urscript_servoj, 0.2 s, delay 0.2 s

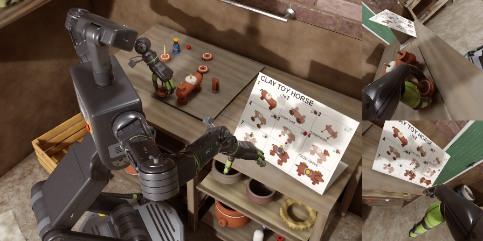R joints 19 118 -24 138 77 -42 52, 353 -347 197, 0 0 -100, 100 0 0, 96, tips 15 -12 123, 21 106 124, 4 106 125, -13 107 122, -28 104 102. L joints 13 92 -38 125 100 -37 -37, 326 293 46, 0 0 -100, -52 86 0, 49, tips 16 -15 124, 24 -79 125, 6 -79 125, -10 -43 55, -22 -42 51. Torso joints 351. Base. Camera -204 -1163 1359, 28 66 -70, 91 -41 -3
servoj([0.3389, 2.0618, -0.4123, 2.4070, 1.3394, -0.7301, 0.9129]) # right
rq_move(0) # right
set_thumb([0.015, -0.012, 0.123]) # right
set_index([0.021, 0.106, 0.124]) # right
set_middle([0.004, 0.106, 0.125]) # right
set_ring([-0.013, 0.107, 0.122]) # right
set_little([-0.028, 0.104, 0.102]) # right
servoj([0.2338, 1.6049, -0.6602, 2.1826, 1.7401, -0.6385, -0.6401]) # left
rq_move(124) # left
set_thumb([0.016, -0.015, 0.124]) # left
set_index([0.024, -0.079, 0.125]) # left
set_middle([0.006, -0.079, 0.125]) # left
set_ring([-0.010, -0.043, 0.055]) # left
set_little([-0.022, -0.042, 0.051]) # left
set_torso([0.351])
set_base([0.000, 0.000, 0.0000])

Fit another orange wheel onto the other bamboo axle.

servoj([0.2408, 1.5770, -0.6500, 2.0629, 1.6902, -0.6111, -0.5104]) # left
rq_move(165) # left
set_thumb([0.017, -0.032, 0.122]) # left
set_index([0.023, -0.070, 0.125]) # left
set_middle([0.006, -0.070, 0.123]) # left
set_ring([-0.011, -0.044, 0.055]) # left
set_little([-0.021, -0.041, 0.052]) # left
set_base([0.000, 0.000, 0.0001])
